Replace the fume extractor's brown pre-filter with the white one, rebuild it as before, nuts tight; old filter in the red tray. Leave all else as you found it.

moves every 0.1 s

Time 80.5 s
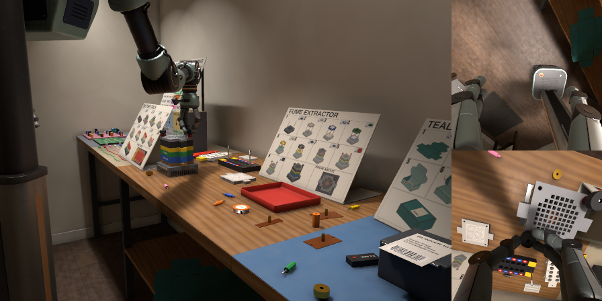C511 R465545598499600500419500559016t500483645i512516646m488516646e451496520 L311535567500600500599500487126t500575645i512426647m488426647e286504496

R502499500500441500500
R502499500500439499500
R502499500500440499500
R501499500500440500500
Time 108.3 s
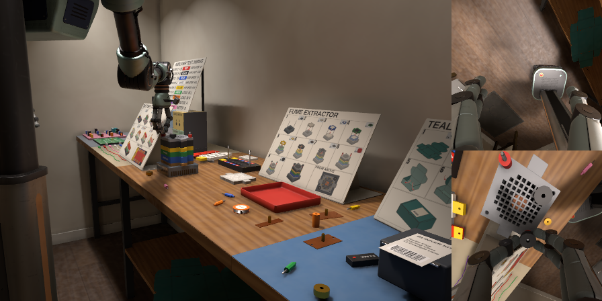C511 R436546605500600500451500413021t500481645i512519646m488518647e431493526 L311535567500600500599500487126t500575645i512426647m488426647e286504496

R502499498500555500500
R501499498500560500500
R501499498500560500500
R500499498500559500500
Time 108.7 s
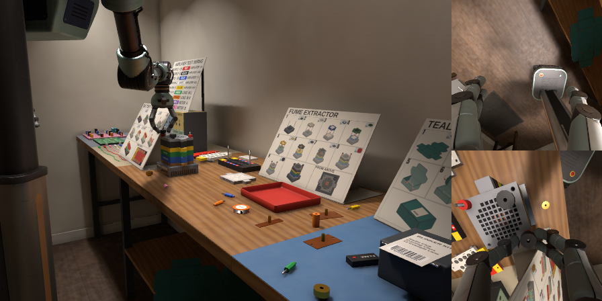C511 R436546605500600500402500480024t500479645i512521647m488520647e432493526 L311535567500600500599500487126t500575645i512426647m488426647e286504496

R500499498500559500500m500501500
R500499498500559500500t500499500
R500499498500559500500
R500499497500559500500i500501500
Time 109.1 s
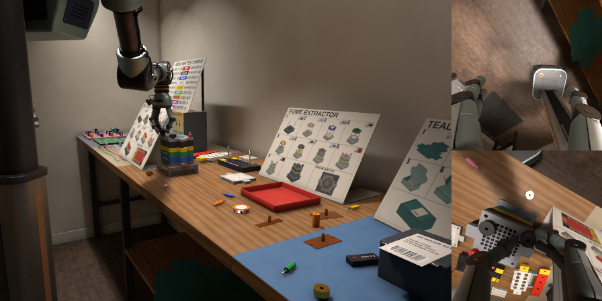C511 R436546605500600500420500560025t500478645i512521647m488521647e431493525 L311535567500600500599500487126t500575645i512426647m488426647e286504496

R500499498500560500500t500499500
R500499498500559500500
R500499499501560500500
R499499498501560500500
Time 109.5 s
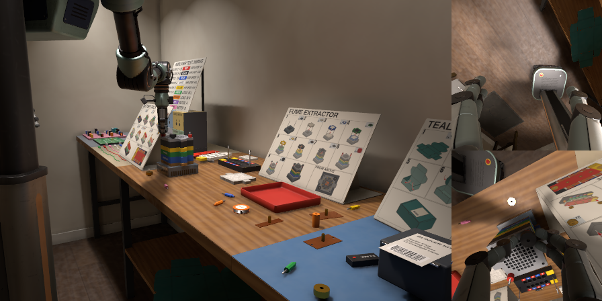C511 R436546605500600500493500600027t500477645i512522647m488521647e431494525 L311535567500600500599500487126t500575645i512426647m488426647e286504496

R499499499500559501500
R499499499500560501500
R500499499500559500500
R500499499500559500500
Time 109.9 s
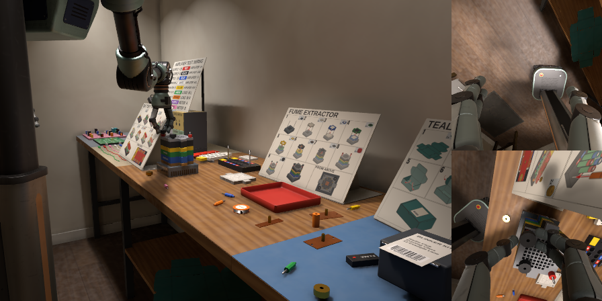C511 R436546605500600500570500571027t500477645i512522647m488521647e431494525 L311535567500600500599500487126t500575645i512426647m488426647e286504496

R500499500500560500500
R500499500500560500500
R500499500500560500500
R500499500500560500500
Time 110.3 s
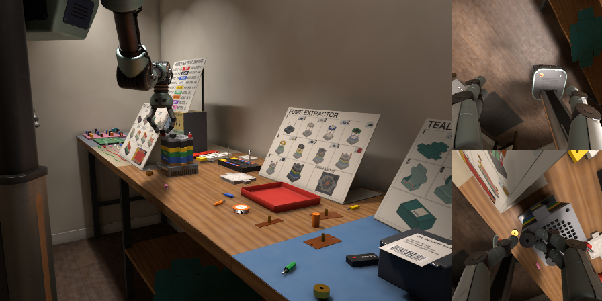C511 R435546605500600500600500493027t500477645i512522647m488521647e431493526 L311535567500600500599500487126t500575645i512426647m488426647e286504496

R500499500500560500500
R501499499500560500500
R501499499500560500500
R502499499500560500500
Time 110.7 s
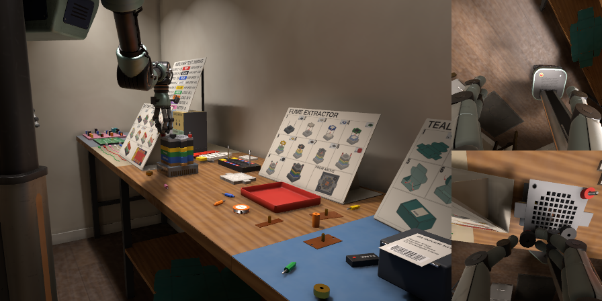C511 R436546605500600500560500420027t500477645i512522647m488521647e431493526 L311535567500600500599500487126t500575645i512426647m488426647e286504496

R501499500500558500500
R501499499500543500500
R501499499500520500500
hold
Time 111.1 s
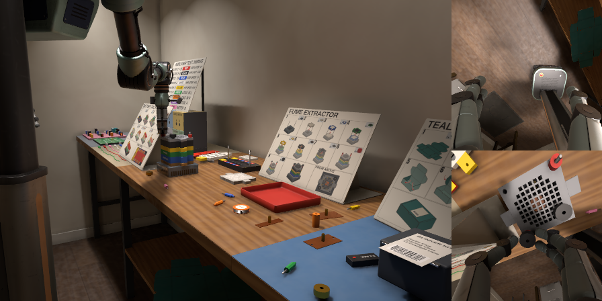C511 R436546605500600500515500401027t500477645i512522647m488521647e431493526 L311535567500600500599500487126t500575645i512426647m488426647e286504496

hold
Rt500502500i500498500m500498500
R500499499500495500500t500505500i500495500m500494500
R500499499500476500500
R500499498501455500500t500505500i500495500m500494500
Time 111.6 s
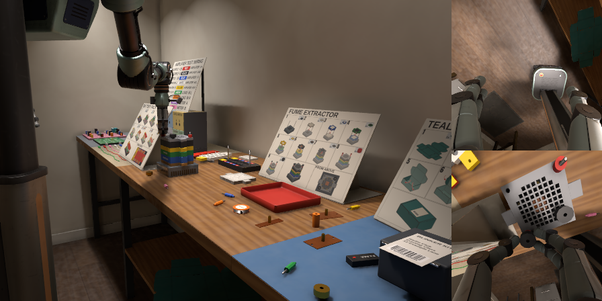C511 R436546606500600500528500404020t500481646i512519647m488517647e431493526 L311535567500600500599500487126t500575645i512426647m488426647e286504496

R500499498501443500500t500501499i500499499m500498499
R500499498500441500500t500506498i500496498m500495498
R500499498500440500500t500511495i500492497m500492496
R500499498500440500500t500512496m500492497
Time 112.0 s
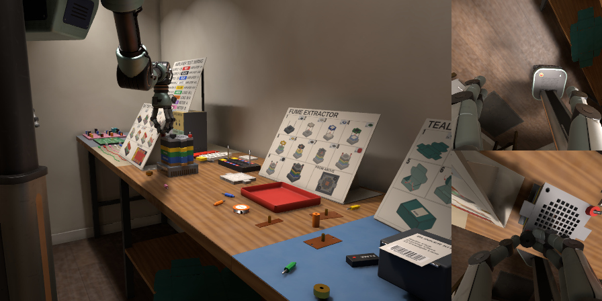C511 R435546605500600500590500456017t500482645i512517646m488516646e431493526 L311535567500600500599500487126t500575645i512426647m488426647e286504496

R500498498500440500500t500508497i500494498m500494498
R500498498500441500500
R501498498501440500500
R501498498501440500500
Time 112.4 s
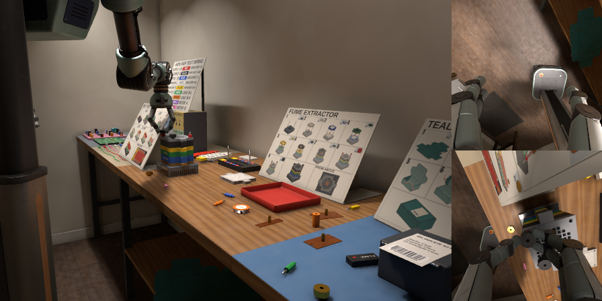C511 R436546605500600500592500540017t500482645i512517646m488516646e431494525 L311535567500600500599500487126t500575645i512426647m488426647e286504496

R501498498500441500500
R501498498500439500500
R501498498500439500500
R501498498500440500500
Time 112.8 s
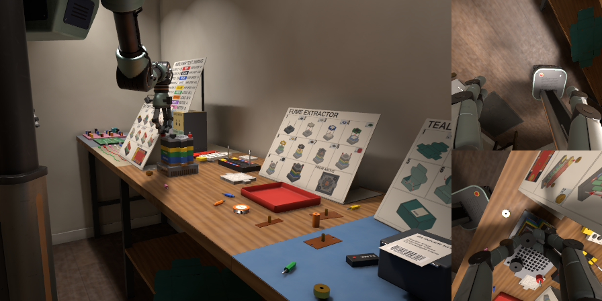C511 R436546605500600500531500595017t500483645i512517646m488516647e431494525 L311535567500600500599500487126t500575645i512426647m488426647e286504496

R502498498500440500500
R502498499500441500500
R501498499500441500500
R501498499500441500500
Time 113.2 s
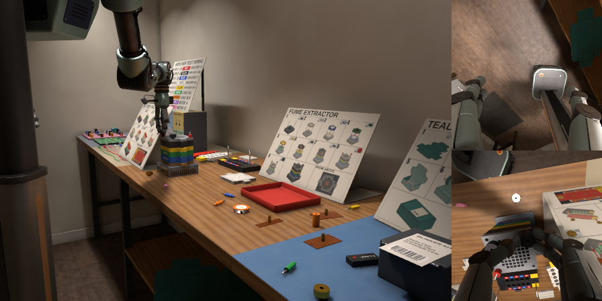C511 R436546605500600500448500585017t500483645i512517646m488516647e431494525 L311535567500600500599500487126t500575645i512426647m488426647e286504496

R501498499500441500500
R501498499500440500500
R501498499500440500500
R501498499500441500500
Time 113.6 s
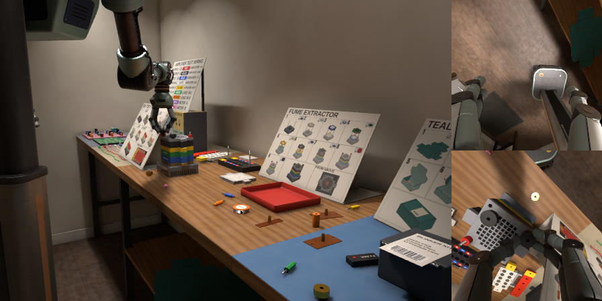C511 R436546605500600500404500528017t500483645i512517646m488516647e432493525 L311535567500600500599500487126t500575645i512426647m488426647e286504496

R501498499500440500500
R501498499500439500500
R500498499501439500500t500507498i500495499m500494498
R500498499501441500500t500503499i500498499m500498499
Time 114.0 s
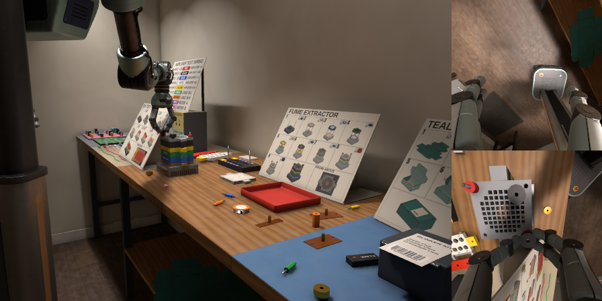C511 R436545605500600500422500437017t500483645i512517646m488516647e432493526 L311535567500600500599500487126t500575645i512426647m488426647e286504496

R500498499500441500500t500499500i500501500m500501500
R501498499500475500500t500498500i500502500m500502500
R501499498500519500500t500497500i500503500m500503500
R502499498500550500500
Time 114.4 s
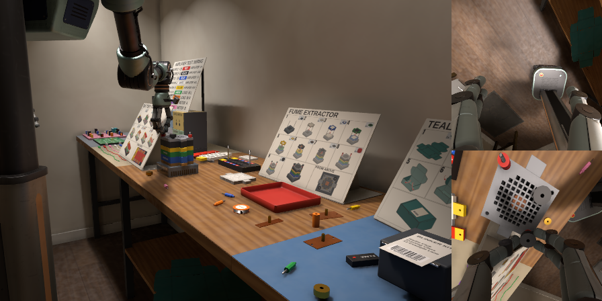C511 R436545605500600500447500415021t500480645i512519646m488519647e432493526 L311535567500600500599500487126t500575645i512426647m488426647e286504496

R501499498500558500500i500502500
R501499498500559500500i500501500m500502500
R501499498500560500500
R501499498500559500500
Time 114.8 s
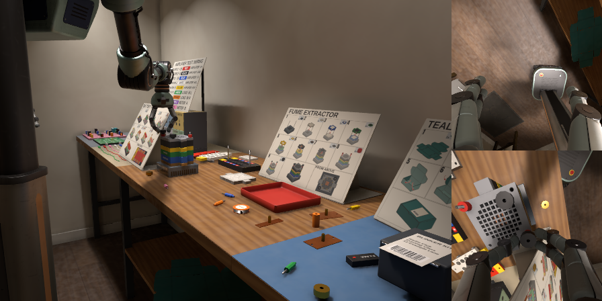C511 R437545605500600500402500482025t500479645i512521646m488521647e432493526 L311535567500600500599500487126t500575645i512426647m488426647e286504496

R500499497500560500500t500499500m500501500
R500500497500559500500
R500499498500560500500t500499500
R500499498500559500500
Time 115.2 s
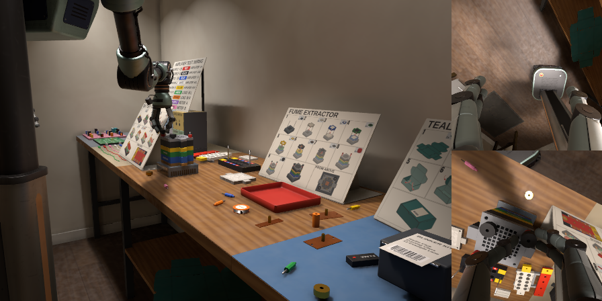C511 R436545605500600500422500563026t500478645i512521646m488521647e431494525 L311535567500600500599500487126t500575645i512426647m488426647e286504496

R499499498500560500500
R499499498500560500500
R499499499500560500500
R500499499501560500500
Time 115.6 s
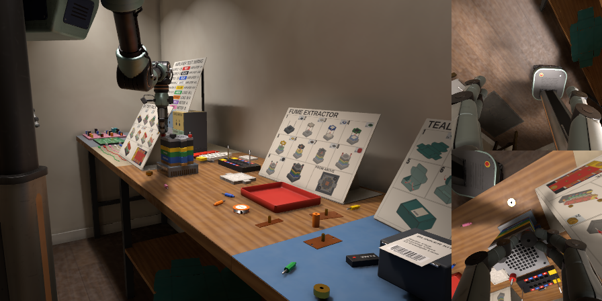C511 R436545604500600500497500600026t500478645i512521646m488521647e431494525 L311535567500600500599500487126t500575645i512426647m488426647e286504496

R500499499501559500500
R500499499500559500500
R499499500500559500500
R499499500500559500500
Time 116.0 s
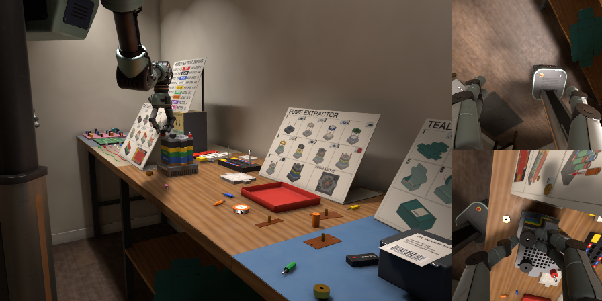C511 R436545605500600500573500568026t500478645i512521646m488521647e431493525 L311535567500600500599500487126t500575645i512426647m488426647e286504496

R500499500500560500500
R500499499500560500500
R500499499501559500500
R500499499501559500500
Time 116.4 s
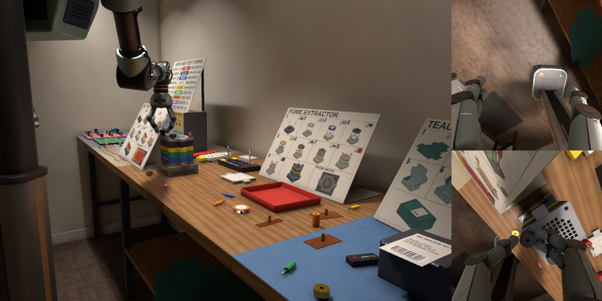C511 R435545605500600500599500489026t500478645i512521646m488521647e431493525 L311535567500600500599500487126t500575645i512426647m488426647e286504496

R501499500500560500500
R501499500500560500500
R501499500500559500500t500505500i500495500m500494500
R501499499500560500500
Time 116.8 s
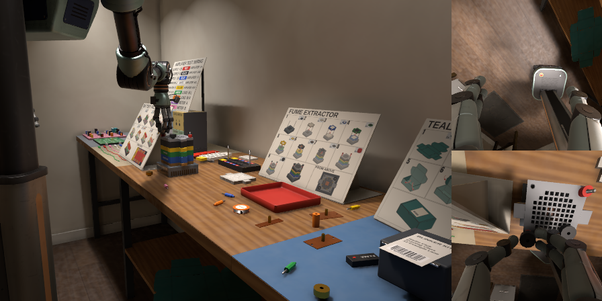C511 R436545605500600500556500417025t500479645i512520646m488521647e431493526 L311535567500600500599500487126t500575645i512426647m488426647e286504496

R502499499500537500500m500494500
R501499499500493500500t500501500i500499500m500498499
R500499498500457500500t500505498i500497499m500496498
R499499498500442500500t500509497i500494498m500493498
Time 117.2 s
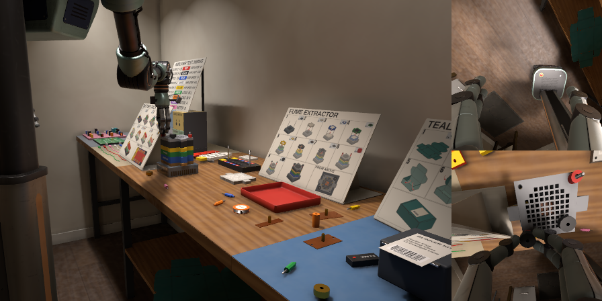C511 R436545605500600500554500416019t500481646i512517647m488517647e431493526 L311535567500600500599500487126t500575645i512426647m488426647e286504496

R500499498500441500500m500494498
R500498498500440501500t500509497i500493498m500493498
R500498497500440501500
R501498497501440500500
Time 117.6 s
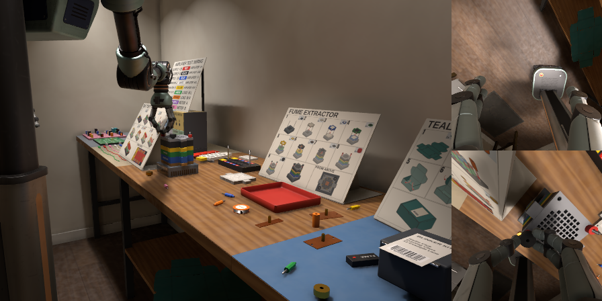C511 R435545605500600500599500485017t500482645i512517646m488516647e431493526 L311535567500600500599500487126t500575645i512426647m488426647e286504496

R501499497501440500500
R501498497500440500500
R501498498500440500500
R501499498500441500500t500510496i500492497m500492497
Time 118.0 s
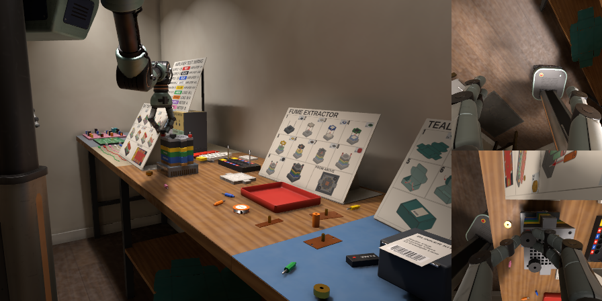C511 R436545605500600500576500565017t500483645i512517646m488516647e431494525 L311535567500600500599500487126t500575645i512426647m488426647e286504496

R501498498500440500500t500509497i500493498m500493498
R502498498500440500500
R502498498500440500500
R502498498500441500500t500510496i500492497m500492497
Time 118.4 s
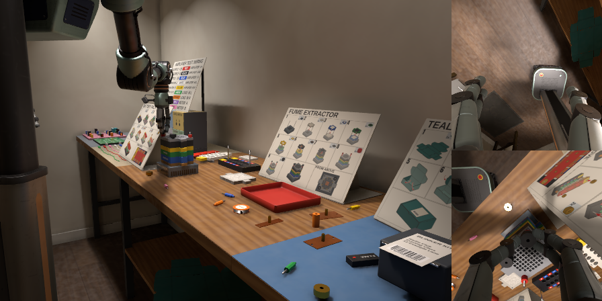C511 R436545605500600500501500600016t500483645i512517647m488516647e431494525 L311535567500600500599500487126t500575645i512426647m488426647e286504496

R502499499500441500500t500508497i500493498
R502498499500439500500i500493497
R502498499500440500500m500493498
R501498499500440500500
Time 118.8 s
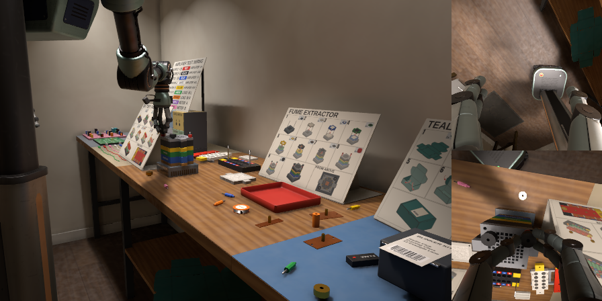C511 R436545605500600500426500567016t500483645i512517646m488516647e431494525 L311535567500600500599500487126t500575645i512426647m488426647e286504496

R501498499500440500500t500509496i500492497m500492497
R501498499500441500500t500508497i500493498
R501498500500440500500
R500498499500440500500t500510496i500491497m500491497
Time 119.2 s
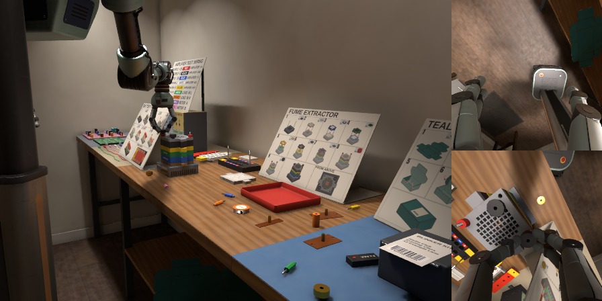C511 R436545605500600500401500487016t500483645i512517646m488516647e432493526 L311535567500600500599500487126t500575645i512426647m488426647e286504496

R500498499501440500500t500509496i500492497m500492497
R500498499501441500500t500506498i500495498m500495498
R500498499500440500500t500501500i500499500m500499500
R500498499500446500500t500499500i500502500m500501500
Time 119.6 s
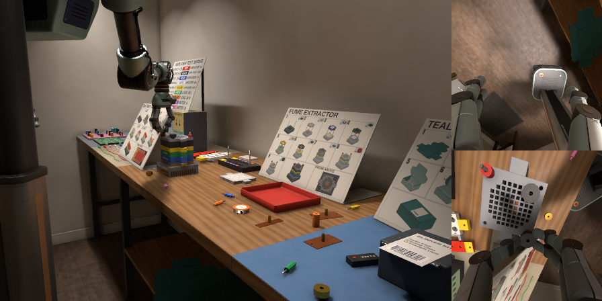C511 R436545605500600500444500417017t500482645i512517646m488517647e431493526 L311535567500600500599500487126t500575645i512426647m488426647e286504496

R500498499500465500500t500498500i500503500m500503500
Rt500497500i500504500m500504500
hold
hold
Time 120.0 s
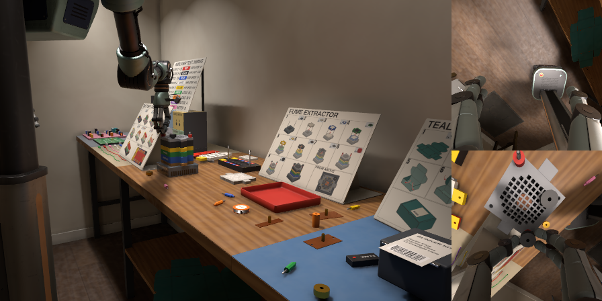C511 R436545606500600500472500404023t500480646i512520647m488520647e431493526 L311535567500600500599500487126t500575645i512426647m488426647e286504496

R501500498500524500500t500499500m500502500
R501501498500548500500t500499500m500501500
R501501498500559500500
R501500498500558500500
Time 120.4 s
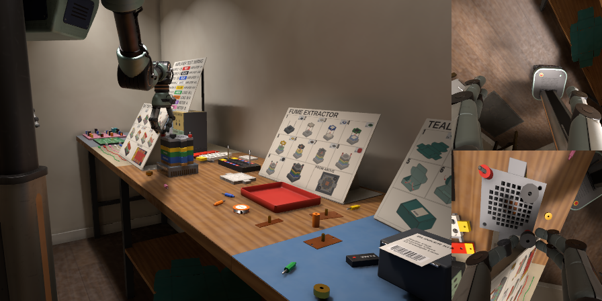C511 R436545605500600500427500432026t500478646i512522647m488522647e431493526 L311535567500600500599500487126t500575645i512426647m488426647e286504496

R501499498500559500500t500499500
R501499498500560500500
R501499498500561500500
R501499498500560500500
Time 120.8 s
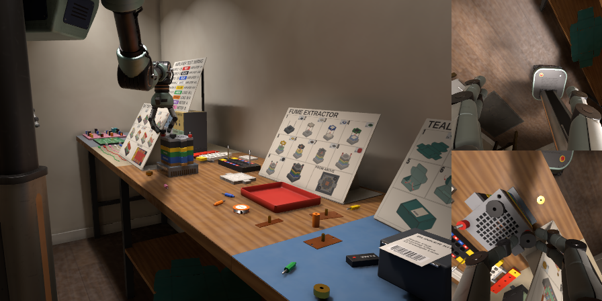C511 R436545605500600500401500511027t500477646i512522647m488522647e432493526 L311535567500600500599500487126t500575645i512426647m488426647e286504496

R500499498500559500500
R500499497500560500500
R500499498500558500500
R500499498500560500500
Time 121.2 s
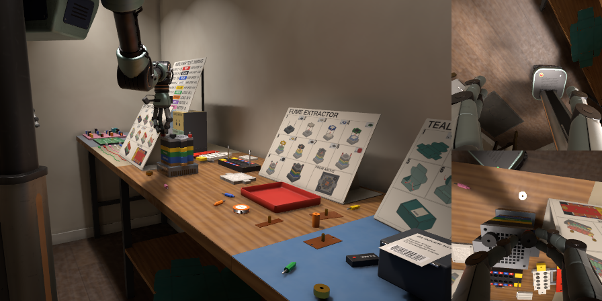C511 R436545605500600500443500582027t500477646i512522647m488522647e431494525 L311535567500600500599500487126t500575645i512426647m488426647e286504496

R499499499501559500500
R499499498501559500500
R499499499500560500500
R500499499500560500500
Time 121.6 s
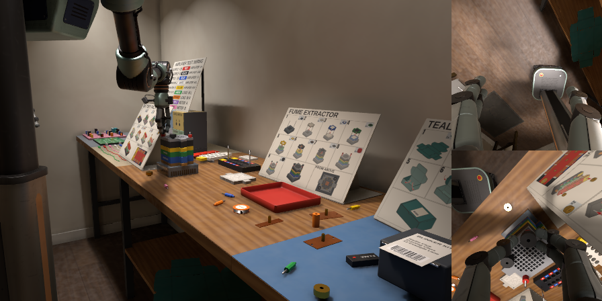C511 R436545604500600500524500597027t500477646i512522647m488522647e431494525 L311535567500600500599500487126t500575645i512426647m488426647e286504496

R500499500500560500500
R499499499500560500500
R499498500500561500500
R500499499500560500500
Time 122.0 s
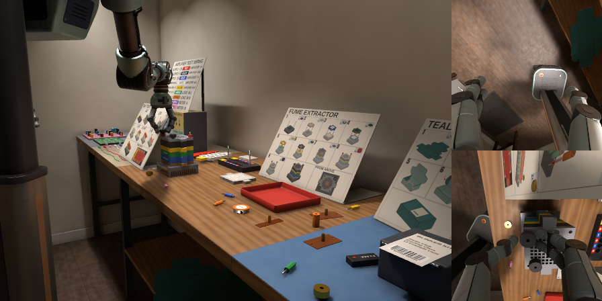C511 R436545605500600500589500546027t500477646i512522647m488522647e431493525 L311535567500600500599500487126t500575645i512426647m488426647e286504496

R500499500501560500500
R501500500501559500500
R501499500500560500500
R501499499500559500500
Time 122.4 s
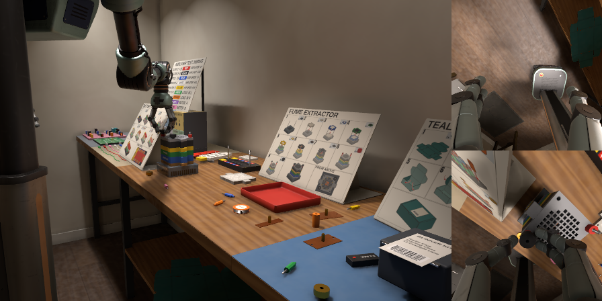C511 R436545605500600500596500473027t500477646i512522647m488522647e431493526 L311535567500600500599500487126t500575645i512426647m488426647e286504496

R501499499500560500500t500503500i500497500m500496500
R501499499500559500500t500506500i500495500m500494500
R501499500500558500500i500495500m500494500
R501499499500526500500t500506500i500495500m500494500
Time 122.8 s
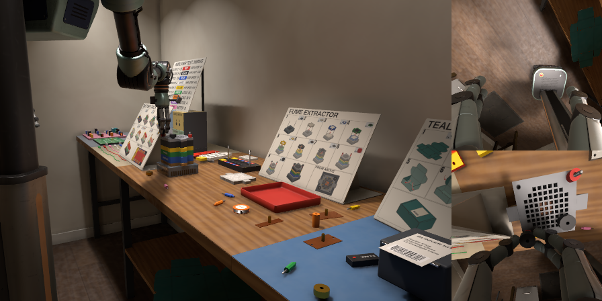C511 R436545605500600500533500406019t500481646i512518647m488518647e431493526 L311535567500600500599500487126t500575645i512426647m488426647e286504496

R500499499500480500500t500502499i500499500m500498499
R500499498500450500500t500507497i500496498m500494497
R500499498501441500500t500510495i500493497m500492496
R500499498501440500500t500510496
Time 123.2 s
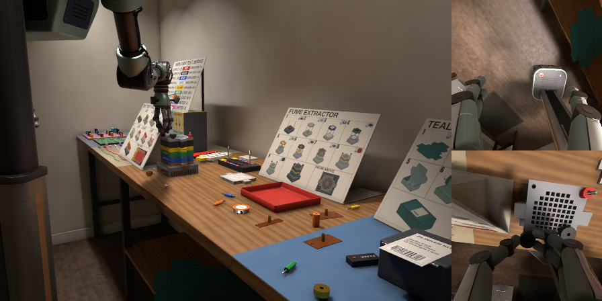C511 R436546605500600500574500433017t500482646i512517646m488516647e431493526 L311535567500600500599500487126t500575645i512426647m488426647e286504496

R500499498500440500500m500493498
R500498497500441500500
R501498497500440500500
R501499497500440500500
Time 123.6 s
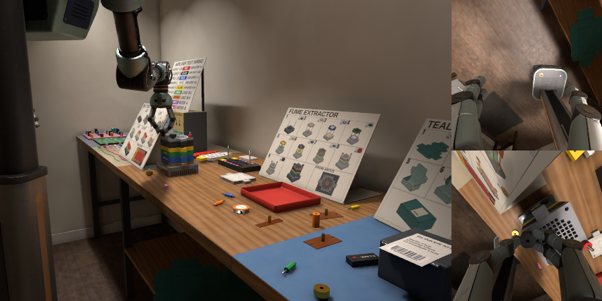C511 R435546605500600500599500512016t500483645i512517646m488516647e431494525 L311535567500600500599500487126t500575645i512426647m488426647e286504496

R501499497500439500500
R501498498500440500500t500510497i500493498
R501498498500440500500
R502499498500441500500t500511496i500492497m500491497
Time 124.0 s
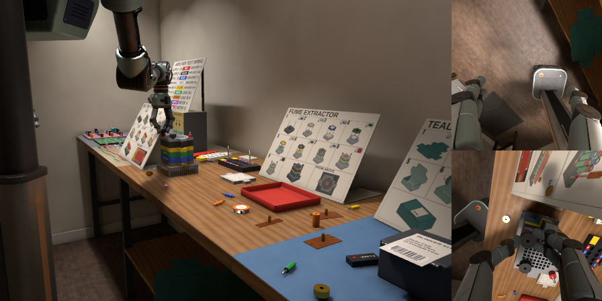C511 R436545605500600500555500584016t500483645i512517646m488516647e431494525 L311535567500600500599500487126t500575645i512426647m488426647e286504496

R502499498500441500500t500509497i500493498m500492498
R502499498500441500500
R502499499500440500500
R502499499500441500500m500492497
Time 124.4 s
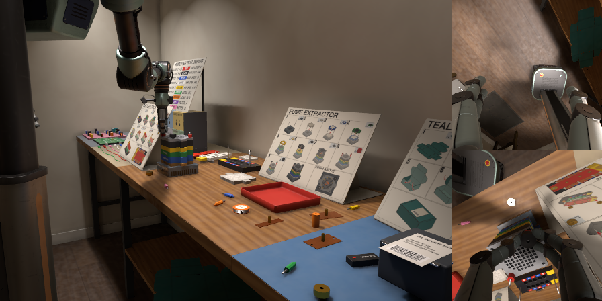C511 R436545605500600500473500596016t500483645i512517646m488516647e431494525 L311535567500600500599500487126t500575645i512426647m488426647e286504496

R502499499500440500500t500509496i500492497
R501499499500440500500t500511496i500491497m500490496
R501499500500440500500t500513495i500490497m500489496
R501499500500441500500
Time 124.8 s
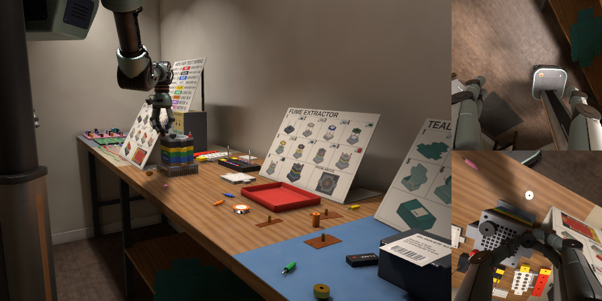C511 R436545605500600500410500543016t500483645i512517646m488516647e432494525 L311535567500600500599500487126t500575645i512426647m488426647e286504496

R501499500500441500500
R500499499500440500500t500512495
R500499499500440500500
R500498500500441500500
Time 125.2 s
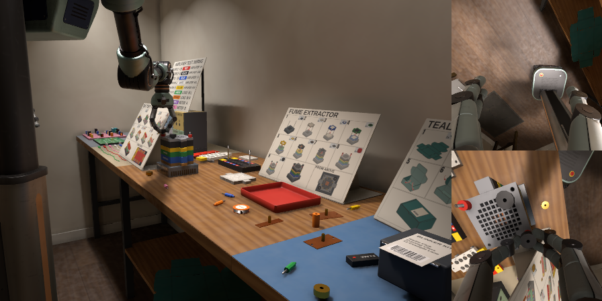C511 R436545605500600500408500460016t500483645i512517646m488516647e432493526 L311535567500600500599500487126t500575645i512426647m488426647e286504496

R500498500500440500500
R500497499501440500500
R500497499501451500500
R500498499500473500500
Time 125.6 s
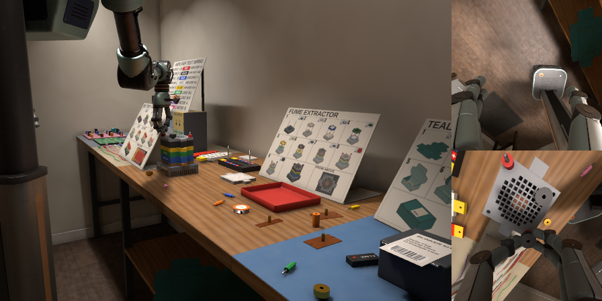C511 R436545606500600500465500406016t500483645i512517647m488516647e431493526 L311535567500600500599500487126t500575645i512426647m488426647e286504496

Rt500510496i500491497m500491497
Rt500508497i500493497m500492497
hold
R500496498
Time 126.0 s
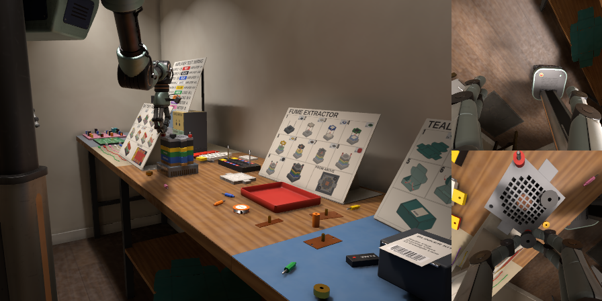C511 R436545606500600500472500404016t500483645i512516646m488516647e431493526 L311535567500600500599500487126t500575645i512426647m488426647e286504496

R500490498i500493498
R504486500
R511487503500502500500
R519492505500504500500
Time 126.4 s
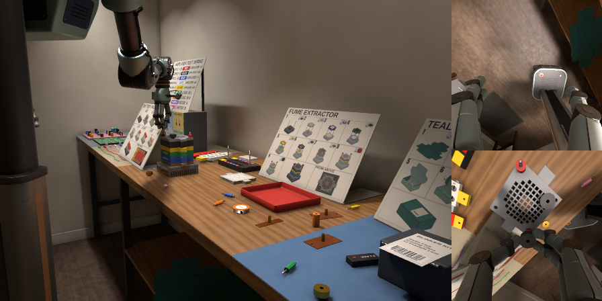C511 R438540606500600500471500404016t500483645i512517646m488516647e432492527 L311535567500600500599500487126t500575645i512426647m488426647e286504496

R526497508500506500500
R529501509500507500500
R530502510501507500500
R525507507501505500500
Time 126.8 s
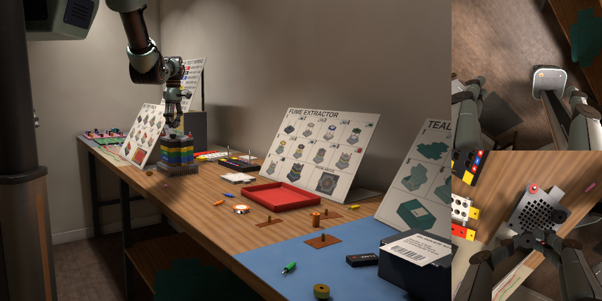C511 R449541610500600500462500407016t500483645i512516646m488516647e440489531 L311535567500600500599500487126t500575645i512426647m488426647e286504496

R515515504500503500500
R505518501
R501515499
R500509498t500505499i500496499m500496499
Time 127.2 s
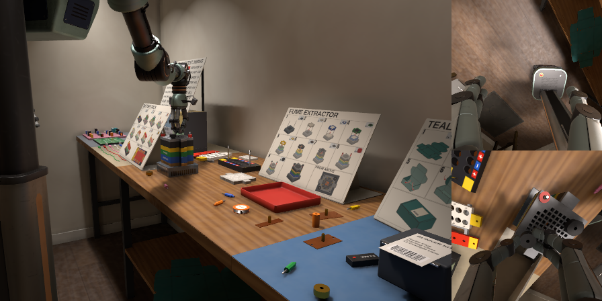C511 R453547612500600500460500408016t500483645i512516646m488516647e443487533 L311535567500600500599500487126t500575645i512426647m488426647e286504496

R500504498501501500500t500501500i500499500m500499500
Rt500499500i500501500m500501500
R500499499500500500500t500498500i500503500m500503500
R500495499t500497500i500504500m500504500
